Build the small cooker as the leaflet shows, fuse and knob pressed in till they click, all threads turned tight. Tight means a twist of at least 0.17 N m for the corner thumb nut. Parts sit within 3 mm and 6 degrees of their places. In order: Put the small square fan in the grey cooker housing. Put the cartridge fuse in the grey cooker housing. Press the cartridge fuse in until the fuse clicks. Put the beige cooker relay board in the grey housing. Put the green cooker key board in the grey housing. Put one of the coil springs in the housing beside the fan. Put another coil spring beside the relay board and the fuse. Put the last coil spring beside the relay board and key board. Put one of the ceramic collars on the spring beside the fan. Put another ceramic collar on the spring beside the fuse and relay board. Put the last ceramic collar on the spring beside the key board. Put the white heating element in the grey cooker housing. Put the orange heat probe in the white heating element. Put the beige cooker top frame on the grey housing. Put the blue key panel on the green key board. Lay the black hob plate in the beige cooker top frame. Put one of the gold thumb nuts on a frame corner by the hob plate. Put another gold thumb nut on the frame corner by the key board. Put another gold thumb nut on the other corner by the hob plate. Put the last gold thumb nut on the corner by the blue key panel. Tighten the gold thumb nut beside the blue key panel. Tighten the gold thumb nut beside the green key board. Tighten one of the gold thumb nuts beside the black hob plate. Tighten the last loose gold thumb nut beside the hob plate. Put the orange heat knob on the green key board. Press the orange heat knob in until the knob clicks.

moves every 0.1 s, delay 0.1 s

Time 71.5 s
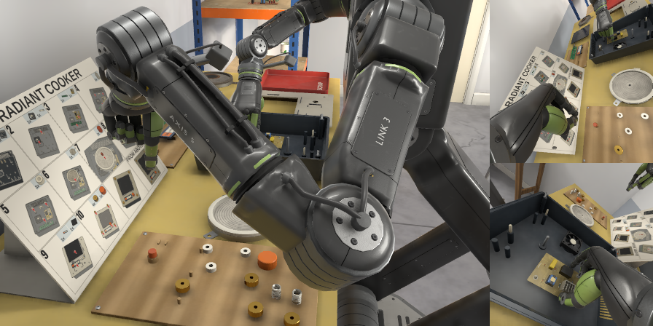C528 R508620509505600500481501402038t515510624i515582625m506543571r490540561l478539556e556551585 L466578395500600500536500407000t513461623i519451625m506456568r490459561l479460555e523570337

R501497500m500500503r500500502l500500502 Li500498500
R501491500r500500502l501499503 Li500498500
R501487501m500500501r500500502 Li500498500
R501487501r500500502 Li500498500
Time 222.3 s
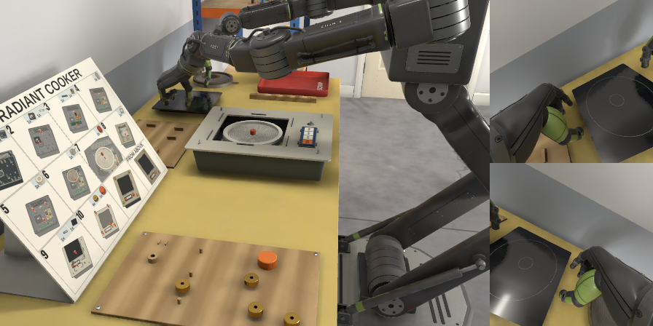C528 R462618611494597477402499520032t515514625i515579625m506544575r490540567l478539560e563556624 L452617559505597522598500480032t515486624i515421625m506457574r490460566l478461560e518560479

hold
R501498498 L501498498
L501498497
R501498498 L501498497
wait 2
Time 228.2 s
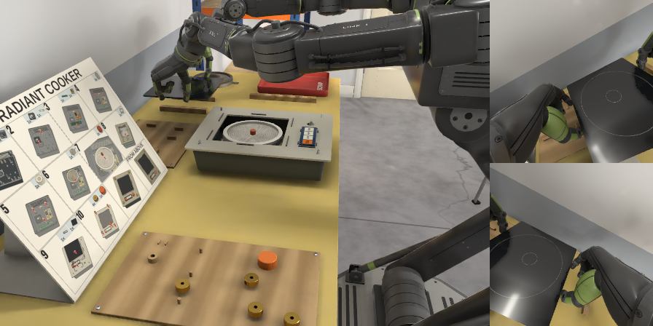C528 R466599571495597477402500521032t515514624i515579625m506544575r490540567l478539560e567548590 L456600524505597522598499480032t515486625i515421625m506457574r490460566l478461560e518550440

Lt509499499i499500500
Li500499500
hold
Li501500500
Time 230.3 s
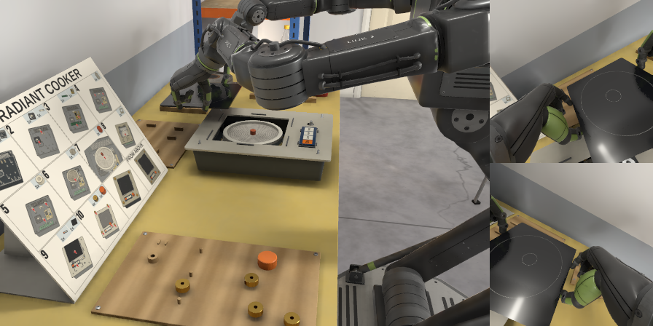C528 R479599556495597478402500520032t515514624i515579625m506544575r490540567l478539560e575548595 L470600508505597523598500480032t515486624i515421625m506457574r490460566l478461560e516553418

R511498481t508500501 L515497493
R512498481 L515498493501500499500t511499501
R512498481 L515498492
R512498481t509501500 L515497492
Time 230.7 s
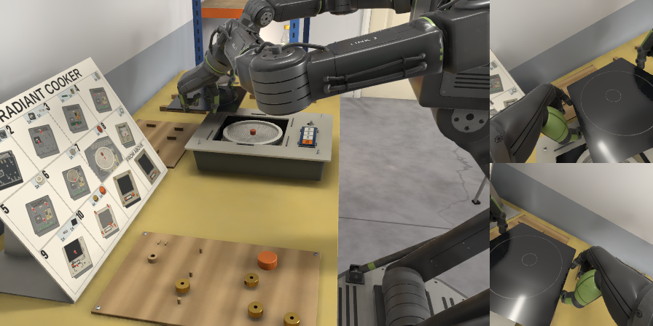C528 R484599550495597478402500520032t514514624i515579625m506544575r490540567l478539560e576548595 L475600503505597523598500481032t515486624i515421625m506457574r490460566l478461560e516553411

R512498481t509501500i501500500 L515497492t511498500
R512498481e499498500 L515497493
R512498481 L515498493
R511497481 L515498493t511499499
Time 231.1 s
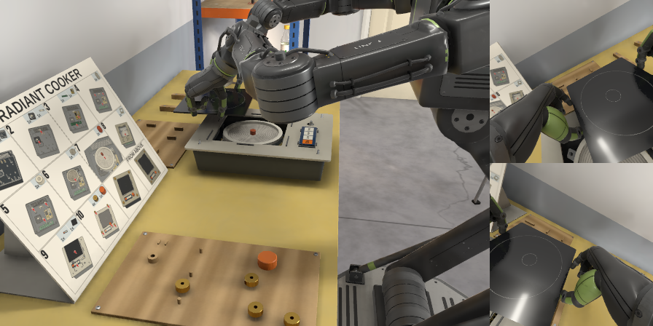C528 R489599545495597478402500520032t514514624i515579625m506544575r490540567l478539560e578548596 L480600497505597523598499481032t515485625i515420625m506457574r490460566l478461560e517554405

R512498481 L515497493i501501501
R512498481t510501500 L515497492
R512498481499499500500 L515497492
R512498481 L515498492
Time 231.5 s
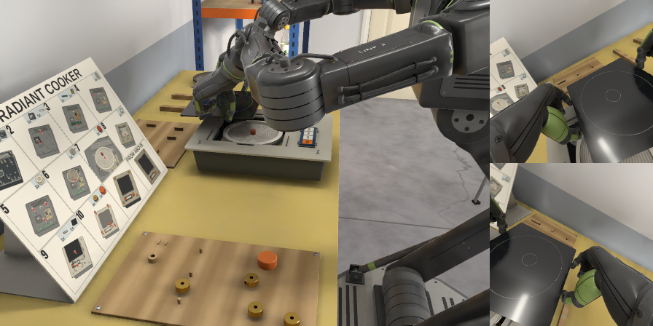C528 R493599540495597478402500520032t514514624i515579625m506544575r490540567l478539560e578549596 L485600492505597523598499481032t515485624i515420626m506457574r490460566l478461560e518555400

R512498481 L515498493i501501500e502497492
R512498481 L515498493
R512499481t511501500 L514497493
R512499480i502500500 L515498492i502501499
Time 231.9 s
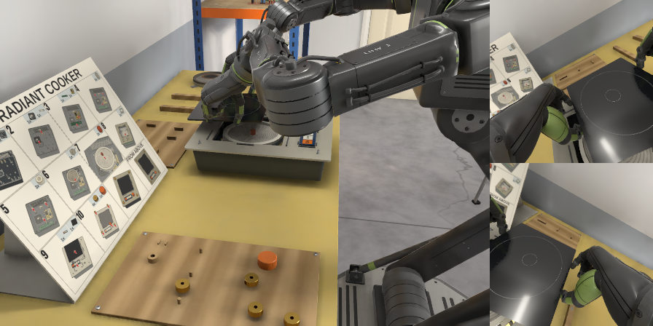C528 R498599535496597478402500520032t514514624i515579625m506544575r490540567l478539560e578549596 L489600487505597523598500481032t515486624i515421626m506457574r490460566l478461560e520554394

R512498481 L515498492
R512498481 L515498493t511499500
R512498481 L515498493
R512498481i501499501 L515497493501500500500
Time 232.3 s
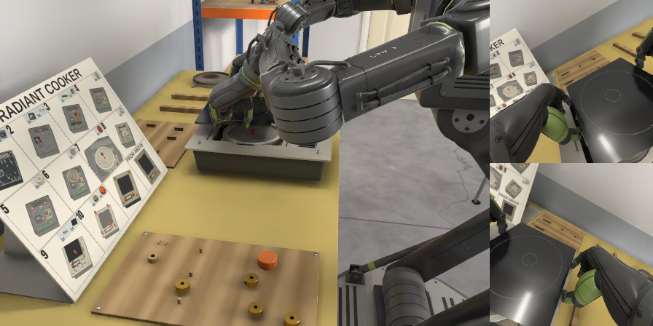C528 R503600530495597478402500520032t514514624i515580625m506544575r490540567l478539560e578551596 L494601482505597523598499481032t515486624i515421625m506457574r490460566l478461560e522554389

R512498481t512501501 L515497493
R512499482 L515499494
R511501482 L514501495
R509504484t512501500 L512504496
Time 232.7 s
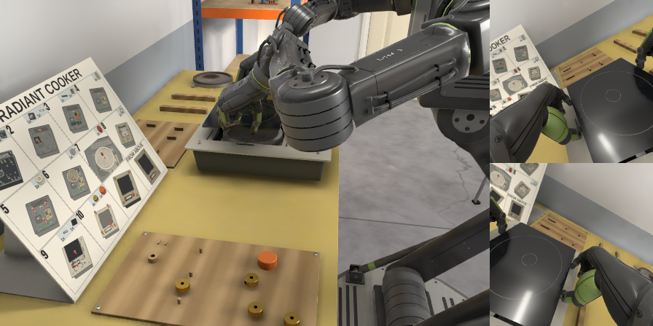C528 R507600525495597478402500520032t514514625i515579626m506544575r490540567l478539560e577552595 L499601477504597522598500481032t515486624i515421625m506457574r490460566l478461560e524555384

R506508487 L509508499
R504509490t513501499 L507509502i501501501
R502505492i502500499
hold
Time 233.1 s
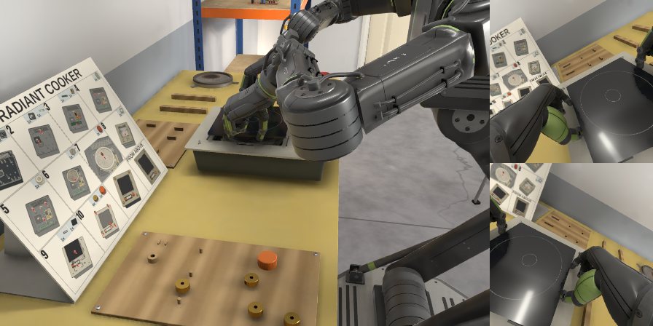C528 R510604522496597478402500520032t514514625i515579626m506544575r490540567l478539560e576554594 L502604474505597522598499481032t515486624i515421625m506457574r490460566l478461560e527557381

L503497506
Li502501500
Rt513501500 Lt511499501
R502499493498500502500 L503498506501501501500
R502500493498501503500 L503499506501502502500
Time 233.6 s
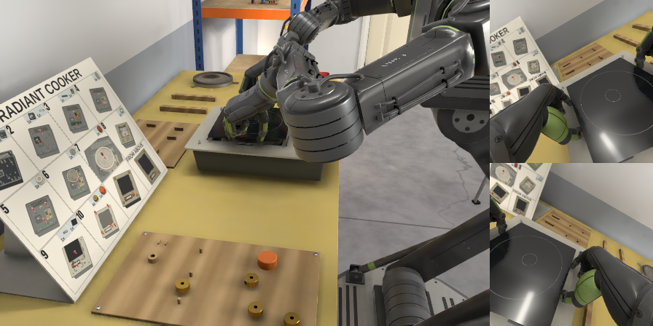C528 R510604522496597478402500520032t514514624i515580625m506544575r490540567l478539560e576555594 L502605474505597522598500481032t515486624i515421626m506457574r490460566l478461560e527557381

R503501494498501503500 L503499506501502503500
R502501493499500503500i501499501e499501500 L503500506
R501503493499500502500 L504502506
R501503493 L503502505t510499499
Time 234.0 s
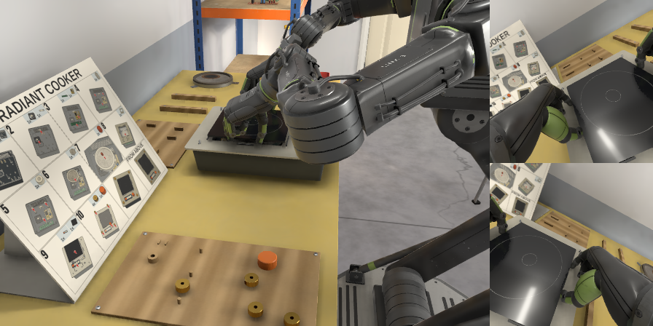C528 R511606522492597477402497521032t515514624i515580625m506544575r490540567l478539560e577556594 L501606474502598521598503480032t515486625i515421626m506457574r490460566l478461560e527558381

hold
L504499505
hold
hold
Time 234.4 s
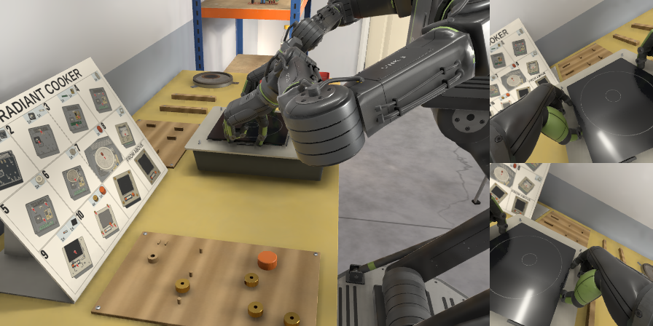C528 R511607522491597477402496521032t515514624i515579626m506544575r490540567l478539560e578556594 L501607474502598522598503480032t514486624i515421626m506457574r490460566l478461560e527558381

R500498494 Lt510499500i502501499
R499498494
R500498495 L503498504
R501498496499499501500 L503498503
R501498497t512502500i501500499 L503498503
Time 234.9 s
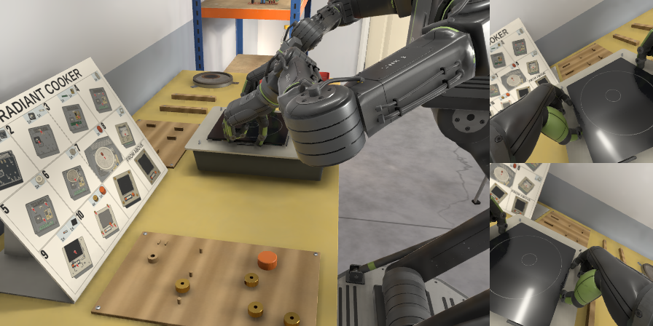C528 R511607522492597477402496521032t515514624i515579626m506544575r490540567l478539560e578556594 L501607474502598522598502480032t515486624i515421625m506457574r490460566l478461560e527558381

R501498497t511502500 L503498502i501501501
R501498497t510502500 L503498502501500501500
R501498498 L503498502
Rt509502500 L502498501501500500500
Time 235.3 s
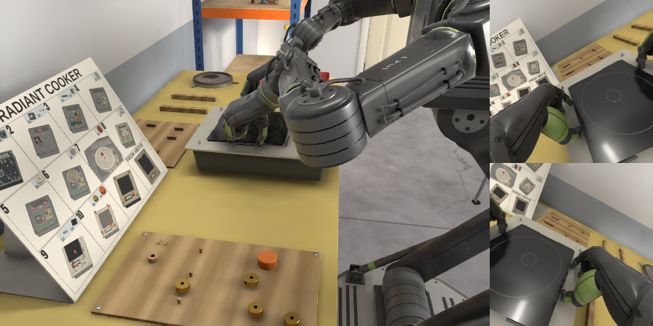C528 R511607522491597477402496520032t517514624i516579625m506544575r490540567l478539560e578556595 L501607474501598522598503480032t516485624i516421625m506457574r490460566l478461560e527558381

R500498498t508502500i499500501 Lt507499501
R500498499 L502498500
R501498500t507501500 L502498500i499500500
Rt506500500 L502498500t506500500
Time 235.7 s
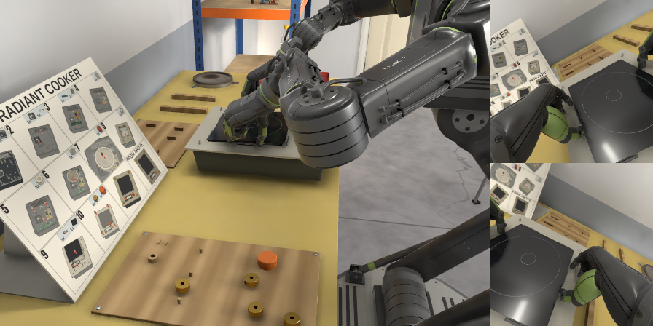C528 R511607523491597477402496520031t518515625i515579626m506544575r490540567l478539560e579556595 L501607473501597522598503480031t517485625i516421626m506457574r490460566l478461560e528558380

R501498500t504500500 L501498499t505500500i499499500e499496499
R501498501t503500500 L501499498t504500500
R501498501
R501499502t501499500 L501499498t501500500
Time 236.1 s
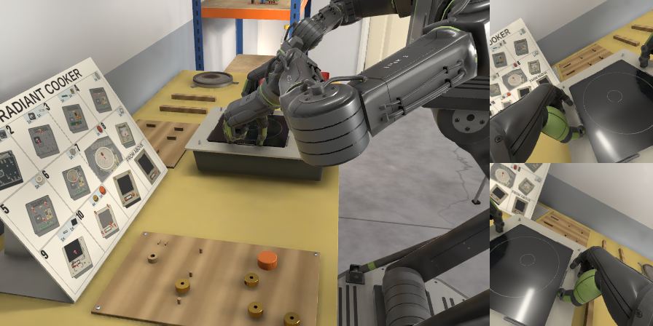C528 R511607523491597476402496520031t520515625i515579626m506544575r490540567l478539560e579556595 L501607473501597523598503480032t519485625i515421626m506457574r490460566l478461560e528557379

R501499502t500499500 L501499497t500501499
R501499503t497499500 L500499496t498501499
R501499503t495500500 L500499496t496501500
Rt495500500 Lt496500500
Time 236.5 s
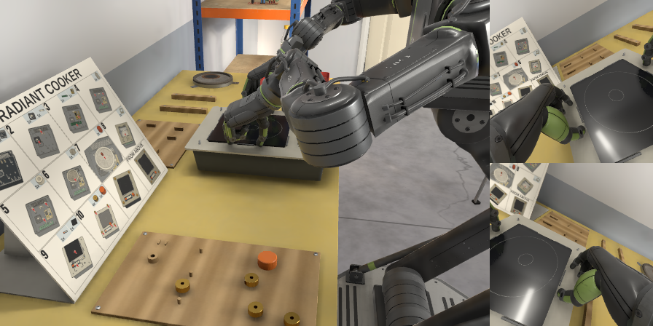C528 R511607524491597476402496520032t519514625i515579626m506544575r490540567l478539560e580555596 L501607472501597523598503480032t519486624i515421626m506457574r490460566l478461560e528557378

Lt497500500
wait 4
L501499500
R501499500
hold
hold
R501492500 L501493500
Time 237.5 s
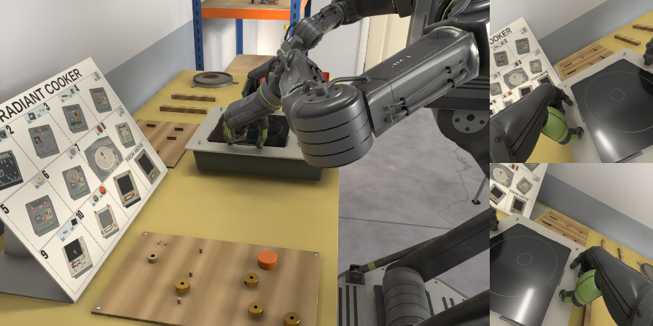C528 R511607525491597476402496520032t515514625i515579626m506544575r490540567l478539560e581555596 L501607471501597523598503480032t515486624i515421626m506457574r490460566l478461560e529557378

R501487500 L501487500
R501489500 L501489500
hold
hold
